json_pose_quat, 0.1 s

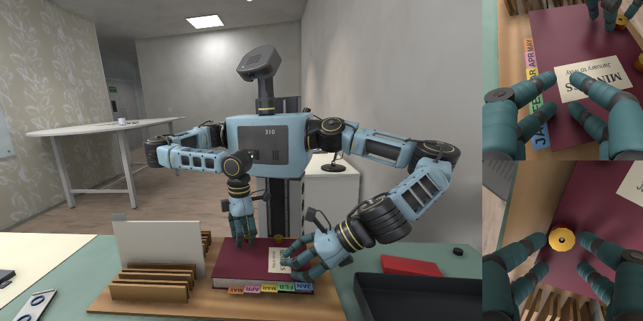R 372 27 61, 0 0 -100, 75 67 0, 31, tips 19 -24 131, 19 24 131, -19 24 131, -19 -24 131. L 445 188 71, 6 -79 -62, -100 -7 0, 12, tips 18 14 131, 19 -14 131, -19 -14 131, -19 14 131. Base. Camera 896 298 438, -87 -43 -24, -43 90 -6
{"right": {"position": [0.372, 0.027, 0.061], "rotation": [0.000, 0.408, 0.913, 0.002], "gripper": 0.031, "thumb": [0.019, -0.024, 0.131], "index": [0.019, 0.024, 0.131], "middle": [-0.019, 0.024, 0.131], "ring": [-0.019, -0.024, 0.131]}, "left": {"position": [0.445, 0.188, 0.071], "rotation": [0.299, 0.658, -0.613, 0.320], "gripper": 0.012, "thumb": [0.018, 0.014, 0.131], "index": [0.019, -0.014, 0.131], "middle": [-0.019, -0.014, 0.131], "ring": [-0.019, 0.014, 0.131]}, "base": [0.000, 0.000, 0.000]}

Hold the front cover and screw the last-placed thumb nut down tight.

{"right": {"rotation": [-0.001, 0.402, 0.915, 0.000], "thumb": [0.019, -0.023, 0.131]}, "left": {"position": [0.445, 0.187, 0.067], "rotation": [0.300, 0.658, -0.613, 0.319], "thumb": [0.018, 0.015, 0.131], "middle": [-0.019, -0.019, 0.133], "ring": [-0.019, 0.020, 0.133]}}
